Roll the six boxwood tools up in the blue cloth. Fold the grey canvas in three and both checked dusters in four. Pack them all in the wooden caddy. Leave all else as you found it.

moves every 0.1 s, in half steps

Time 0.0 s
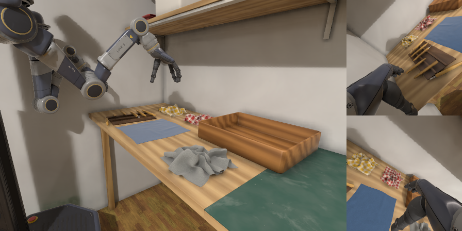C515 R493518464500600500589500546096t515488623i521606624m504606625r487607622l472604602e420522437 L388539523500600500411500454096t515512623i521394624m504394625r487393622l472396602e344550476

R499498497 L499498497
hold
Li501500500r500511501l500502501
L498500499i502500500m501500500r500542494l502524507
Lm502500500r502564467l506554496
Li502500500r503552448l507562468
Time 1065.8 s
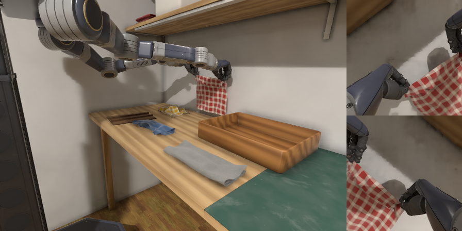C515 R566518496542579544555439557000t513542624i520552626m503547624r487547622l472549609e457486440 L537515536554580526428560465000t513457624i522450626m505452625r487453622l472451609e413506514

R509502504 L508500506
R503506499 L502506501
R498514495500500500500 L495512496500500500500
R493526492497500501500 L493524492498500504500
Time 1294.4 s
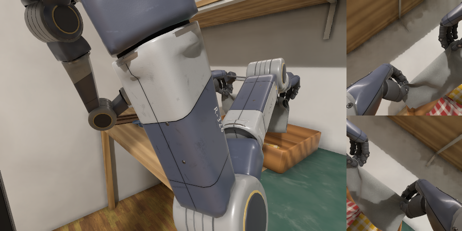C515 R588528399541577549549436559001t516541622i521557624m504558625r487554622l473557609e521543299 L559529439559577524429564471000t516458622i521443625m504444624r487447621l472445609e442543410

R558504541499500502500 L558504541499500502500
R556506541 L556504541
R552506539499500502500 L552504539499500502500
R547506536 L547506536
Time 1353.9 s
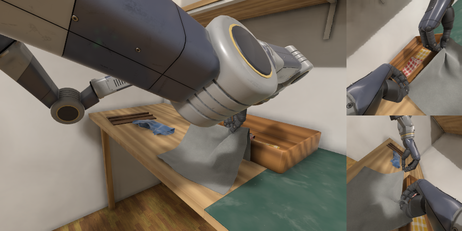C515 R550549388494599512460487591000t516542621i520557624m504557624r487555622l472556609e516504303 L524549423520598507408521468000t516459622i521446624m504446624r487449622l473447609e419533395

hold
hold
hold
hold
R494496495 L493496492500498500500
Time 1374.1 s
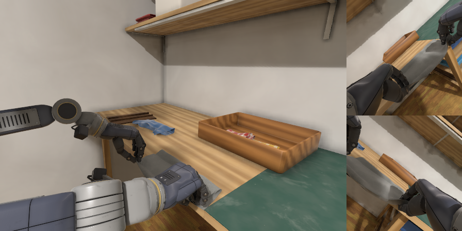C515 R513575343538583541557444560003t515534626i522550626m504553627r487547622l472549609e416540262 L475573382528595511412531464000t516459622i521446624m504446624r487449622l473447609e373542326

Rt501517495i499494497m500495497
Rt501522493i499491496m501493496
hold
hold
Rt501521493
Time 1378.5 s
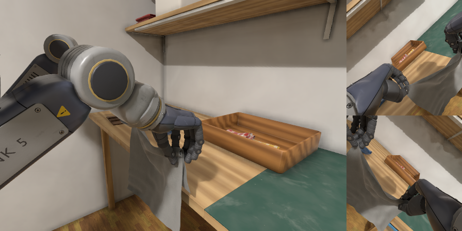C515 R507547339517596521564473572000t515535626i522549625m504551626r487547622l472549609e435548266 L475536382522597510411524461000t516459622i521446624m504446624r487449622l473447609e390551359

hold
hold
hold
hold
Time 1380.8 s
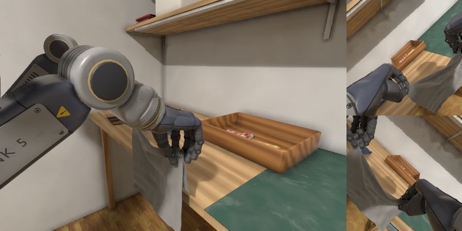C515 R507547339517596521564473572000t515535626i522549625m504551626r487547622l472549609e434548266 L476536382522597510411524461000t516459622i521446624m504446624r487449622l473447609e390551359

R517514511497502501500 L518516513
R524518514 L523522520
R528520516498500504500 L526526524
R527518518 L528526525
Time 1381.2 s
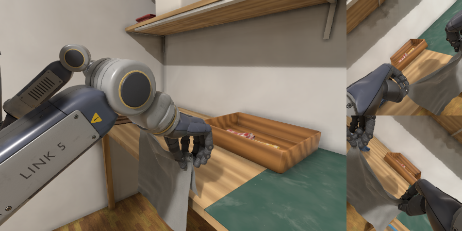C515 R512551343515597519565476572000t515535626i522549625m504551626r487547622l472549609e442550267 L481542387522597510411524461000t516459622i521446624m504446624r487449622l473447609e391550360

R527514518499500502500 L527522522
R525510517 L528518520
R523508518 L528516520
R523506518 L528516520
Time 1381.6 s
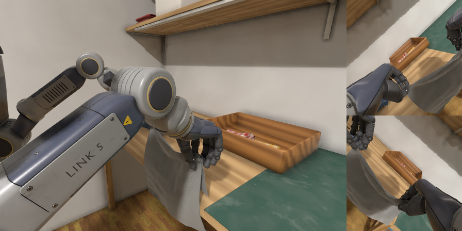C515 R518554347515597518565476572000t515535626i522549625m504551626r487547622l472549609e451551267 L488546392522597510411524461000t516459622i521446624m504446624r487449622l473447609e393550365

R523504518 L528514520
R521502517 L526512519
R520502514 L526510519e511494532
R520502514 L526508519
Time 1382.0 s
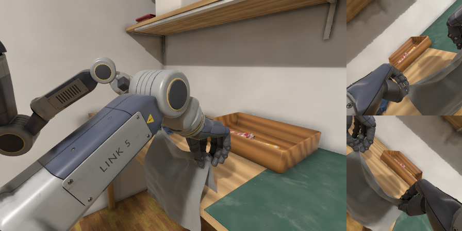C515 R523555351515597518565476572000t515535626i522549625m504551626r487547622l472549609e460550267 L494549396522597510411524461000t516459622i521446624m504446624r487449622l473447609e395549371

R520500514 L524504519
R520500514 L525502517
R518500513 L524502519
R516500512 L524502519
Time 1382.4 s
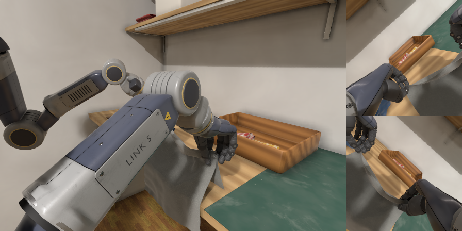C515 R528555354515597518565476572000t515535626i522549625m504551626r487547622l472549609e467550268 L500550401522597510411524461000t516459622i521446624m504446624r487449622l473447609e399547377

R514500511 L522500515
R514500509 L518498513
R510500507 L513500511
hold
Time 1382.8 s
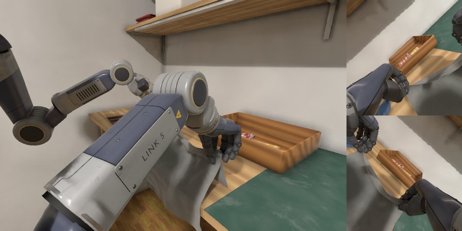C515 R531555356515597518565476572000t515535626i522549625m504551626r487547622l472549609e471549268 L504550404522597510411524461000t516459622i521446624m504446624r487449622l473447609e402546381

R500498500 L501498498
L499498497
hold
hold
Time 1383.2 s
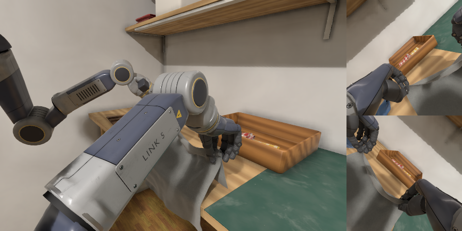C515 R531555356515597519565476572000t515535626i522549625m504551626r487547622l472549609e471549268 L504550403522597510411524461000t516459622i521446624m504446624r487449622l473447609e402545381

hold
hold
hold
L498498499
hold
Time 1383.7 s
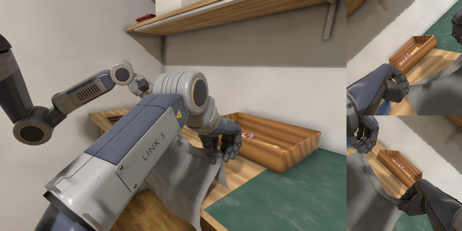C515 R531555356515597519565476572000t515535626i522549625m504551626r487547622l472549609e471549268 L504550403522597510411524461000t516459622i521446624m504446624r487449622l473447609e402545381

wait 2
R502500501 L504498502
R506500505e519494498 L506500505
R510498507 L510500507
R512498508 L512500508
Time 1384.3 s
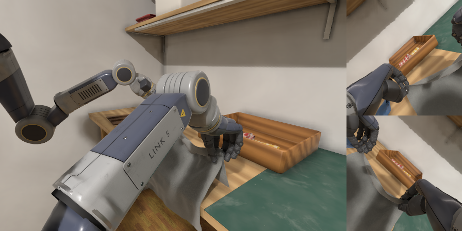C515 R532555357515597518565476572000t515535626i522549625m504551626r487547622l472549609e474548268 L506550405522597510411524461000t516459622i521446624m504446624r487449622l473447609e403545382

R512500508 L513498511
R512500508 L513498511
R510498507 L510498507
R506498505 L507500503
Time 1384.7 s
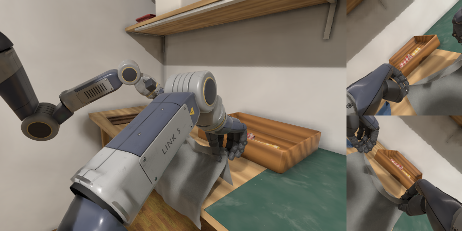C515 R535556359515597518565476572000t515535626i522549625m504551626r487547622l472549609e477547269 L508550407522597510411524461000t516459622i521446624m504446624r487449622l473447609e405543384

hold
hold
R498500499
hold
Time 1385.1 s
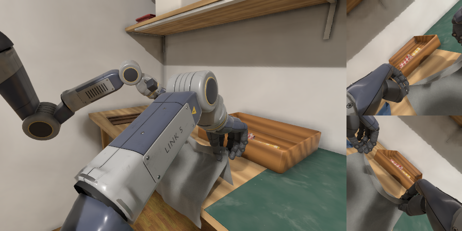C515 R535556360515597519565476572000t515535626i522549625m504551626r487547622l472549609e478547269 L509551407522597510411524461000t516459622i521446624m504446624r487449622l473447609e406543385

hold
hold
hold
L498498499
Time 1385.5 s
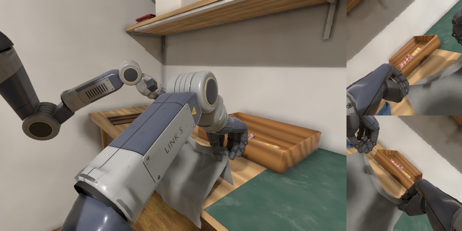C515 R535556360515597519565476572000t515535626i522549625m504551626r487547622l472549609e478547269 L509551407522597510411524461000t516459622i521446624m504446624r487449622l473447609e405543385

hold
hold
hold
hold
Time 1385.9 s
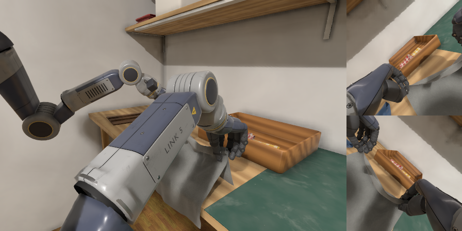C515 R535556360515597519565476572000t515535626i522549625m504551626r487547622l472549609e478547269 L509551407522597510411524461000t516459622i521446624m504446624r487449622l473447609e405543385

hold
R502498501 L503500504
R506498505 L508500506
R510498507 L514500509
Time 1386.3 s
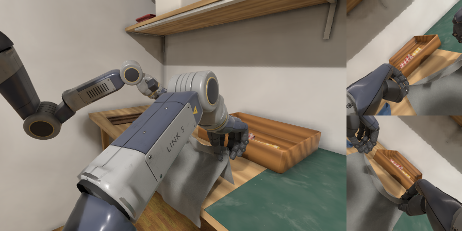C515 R536556360515597519565476572000t515535626i522549625m504551626r487547622l472549609e479546270 L510551408522597510411524461000t516459622i521446624m504446624r487449622l473447609e406543385

R510498507 L516502512
R510496507 L516502512
R509496509 L516502512
R509498509 L514500511
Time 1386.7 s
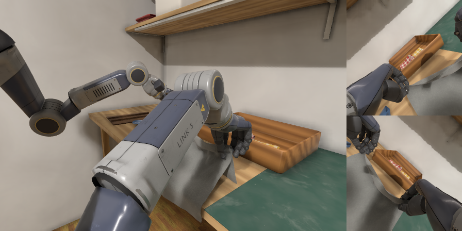C515 R539555362515597518565476572000t515535626i522549625m504551626r487547622l472549609e482545271 L514552411522597510411524461000t516459622i521446624m504446624r487449622l473447609e409541388

R510498507 L515500510
R509498504 L512500508
R505498503 L508500506
R502498501
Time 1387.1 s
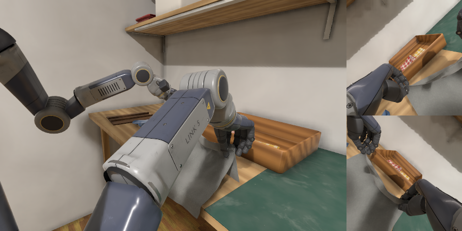C515 R541555364515597518565476572000t515535626i522549625m504551626r487547622l472549609e484544271 L517552413522597510411524461000t516459622i521446624m504446624r487449622l473447609e411539390

hold
L498498499
hold
hold
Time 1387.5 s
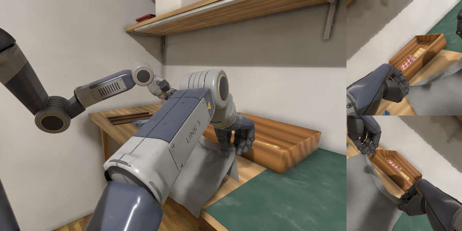C515 R541555364515597519565476572000t515535626i522549625m504551626r487547622l472549609e485544271 L517552413522597510411524461000t516459622i521446624m504446624r487449622l473447609e411539390

hold
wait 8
R502498501 L503500504
R505498504 L510500507
R506498505 L515500510
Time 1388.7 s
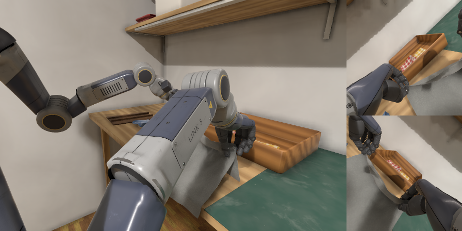C515 R542555364515597518565476572000t515535626i522549625m504551626r487547622l472549609e485544272 L518552414522597510411524461000t516459622i521446624m504446624r487449622l473447609e412539390

R506500505 L514500511
R505500503 L511500510
R504498502 L506498505
R500498500 L501496498
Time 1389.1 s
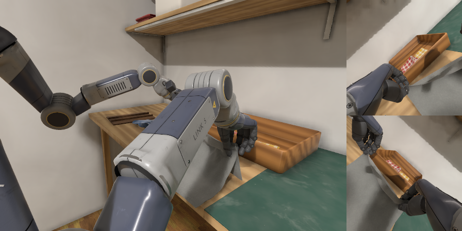C515 R543555365515597519565476572000t515535626i522549625m504551626r487547622l472549609e487543272 L521552416522597510411524461000t516459622i521446624m504446624r487449622l473447609e414537392

R495498497 L492498494
R490500493 L486500489e489504499
R487500489 L480498486
R486500489 L477498484
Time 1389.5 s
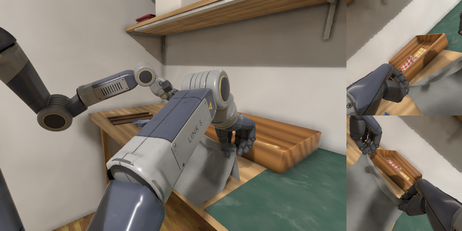C515 R541555364515597519565476572000t515535626i522549625m504551626r487547622l472549609e485544272 L518552414522597510411524461000t516459622i521446624m504446624r487449622l473447609e412538391

R485502490 L476498481
R486502491 L477498482
R487502489 L478498485
R487502489 L478498485
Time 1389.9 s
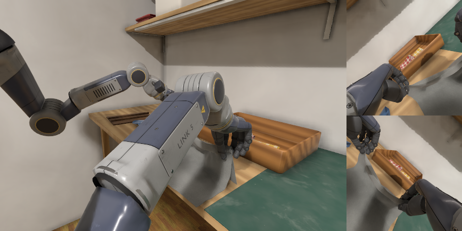C515 R539556362515597519565476572000t515535626i522549625m504551626r487547622l472549609e482545271 L514552411522597510411524461000t516459622i521446624m504446624r487449622l473447609e408541388

R487502489 L478498485
R486504489 L478498485
R486504491 L478498485
R486504491 L478498485
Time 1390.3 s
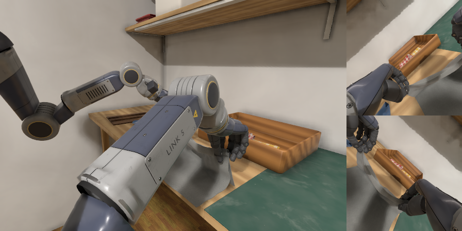C515 R536557360515597519565476572000t515535626i522549625m504551626r487547622l472549609e478547270 L509552407522597510411524461000t516459622i521446624m504446624r487449622l473447609e405543385

R488502492 L480498486
R490502493 L486500489
R492502494 L489500490
hold
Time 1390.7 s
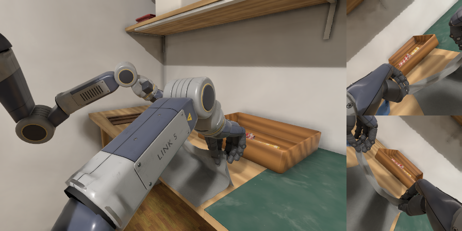C515 R534558359515597519565476572000t515535626i522549625m504551626r487547622l472549609e475548269 L507552405522597510411524461000t516459622i521446624m504446624r487449622l473447609e403545382

hold
hold
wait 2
R494500495501500498500 L491500496
R491502491 L486502491501500498500
